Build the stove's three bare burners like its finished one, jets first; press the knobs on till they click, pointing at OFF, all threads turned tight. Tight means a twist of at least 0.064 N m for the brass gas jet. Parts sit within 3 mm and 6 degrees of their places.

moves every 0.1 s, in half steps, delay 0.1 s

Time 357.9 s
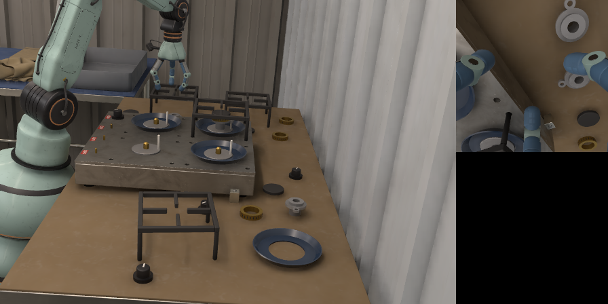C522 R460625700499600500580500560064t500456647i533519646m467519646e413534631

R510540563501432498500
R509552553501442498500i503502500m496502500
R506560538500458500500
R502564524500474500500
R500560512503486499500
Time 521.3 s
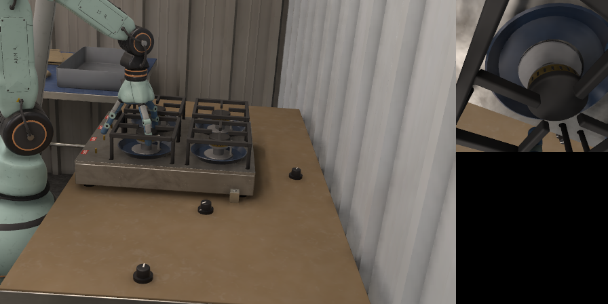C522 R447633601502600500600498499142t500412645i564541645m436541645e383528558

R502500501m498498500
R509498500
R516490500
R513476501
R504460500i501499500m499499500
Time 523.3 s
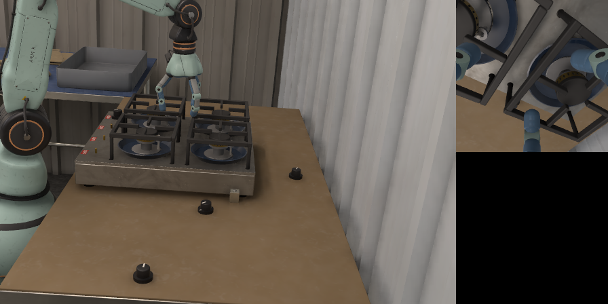C522 R483614606505600501600495506082t500443647i539523647m462522646e400529569

R637500522500492491500t500510500i496497500m504498500
R635502521500492491500t500511500i496498500m504498500
R635502521500492491500t500512500
R637502522502492492500t500501500
R637502522502492492500t500509498i485491496m514492496
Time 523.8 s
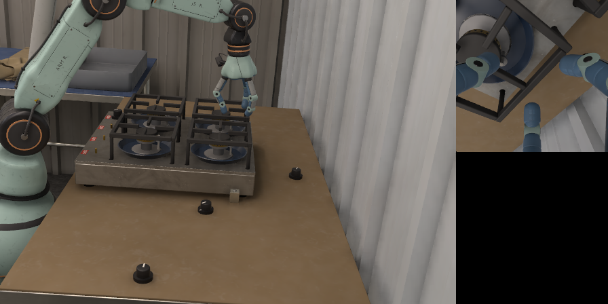C522 R520614612510600503599490514059t500460647i531518647m469518646e429541580

R624512519t500503500i499499500m501499500
R609526518501498494500t500514497i487492495m513492495
R599536516500500491500t500501501i506504502m494504502
R591556514503500486500m493504502
R583580515505500482500
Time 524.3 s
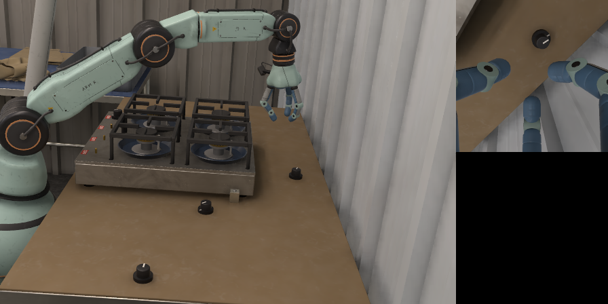C522 R551620616515599504597485517043t500468646i524514645m476514645e458569589

R558590512
R528590507500500500500
R510584503498500503500
R504576500497500505500
R500552500
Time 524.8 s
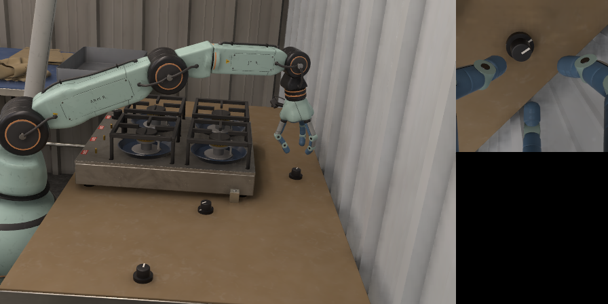C522 R562644618518598505597482517053t500465647i530518647m470517647e467586592

R502530501501500503500
R500510500
R500504500
hold
hold
R502518497499500502500t500505500i495497500m504497500
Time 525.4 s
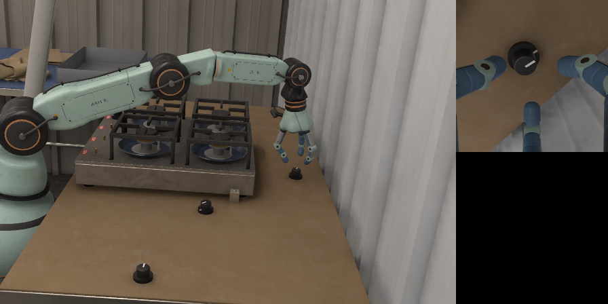C522 R562650618516599505597484517054t500465647i530518647m470517647e468590592

R502538492498500503500
R503542495t500505500i495497500m505497500
R500536500t500505500i495497500m505498500
R499526502t500505500i495497500m505498500
R500516500t500505500i495497500m505498500
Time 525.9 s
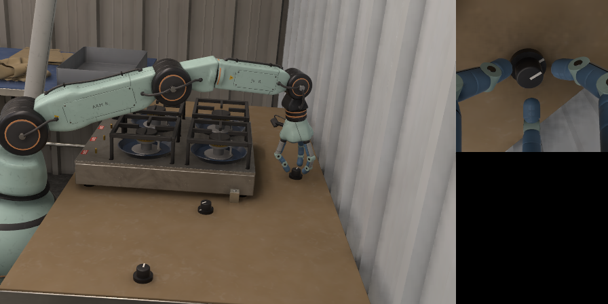C522 R562658617514599504597485517041t500471647i524514647m475514647e469593592

R500508500t500505500i495497500m504497500
Rt500505500i495497500m504497500
R500500500t500505500i495497500m504497500
Rt500505500i495497500m505497500
Rt500501500i499499499m505497500
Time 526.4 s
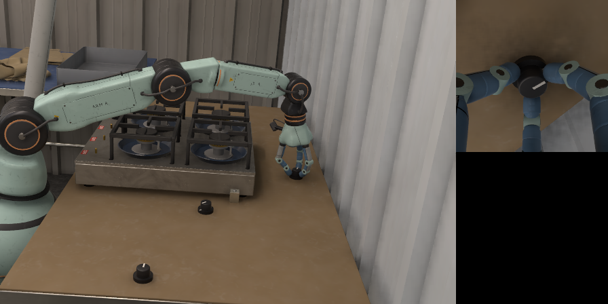C522 R562660617514599504597485517025t500479647i517510648m482510647e469593592

Rt500506497i491494495m507496496
Rt500512494i483490490m515492491
Rt500513494
hold
Ri485491492m513492493
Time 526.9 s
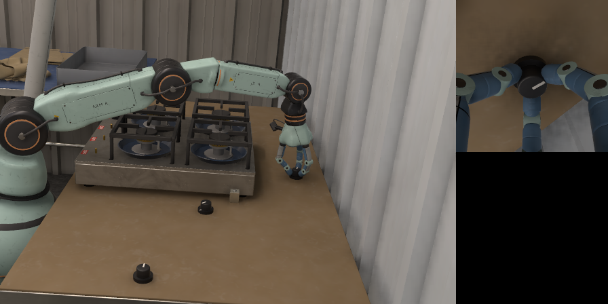C522 R562660617514599504597485517022t500481646i516510647m484509646e469593592

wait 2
R500486500
R500468500
R493436501501500498500
R482408499
R453392499501500503500
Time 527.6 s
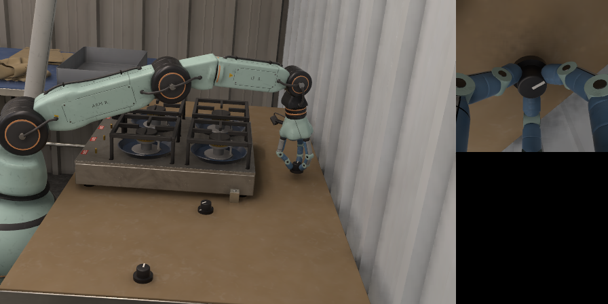C522 R562653617515599504597485517022t500481646i516510647m483509646e468590591

R419390501501500507500
R390388500501496510500i484490491m514492492
R370390498501486510500t500514494i482489490m516491491
R361402498500452509500t500516493i480488489m518490490
R360418500497418505500t500516492i480487488m519489489
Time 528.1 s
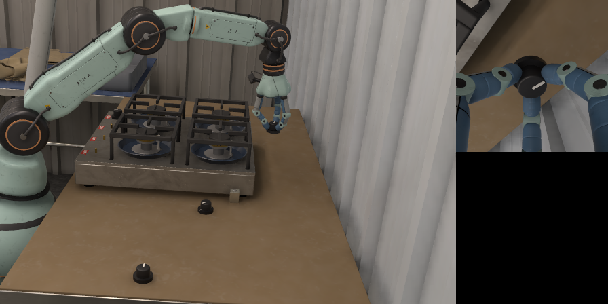C522 R538623617510599506597489521022t500481646i516509647m484509646e449558587

R362452501498404503500
R361480498500400504500t500516492
R363494499501400503500
R365500500501400503500
R362500501503398502500
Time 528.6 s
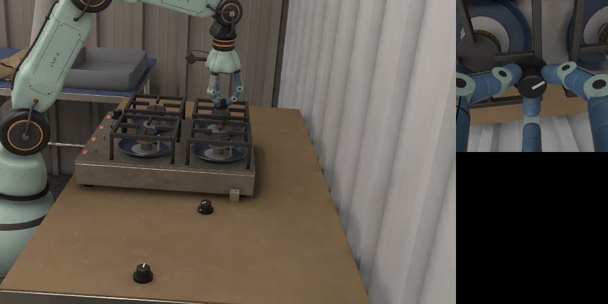C522 R500611617502600510547491587021t500481646i516509647m484509646e420536578

R365500500506402501500
R379504499507412499500
R399508501506426501500
R433512501503450502500
R466516499502474501500
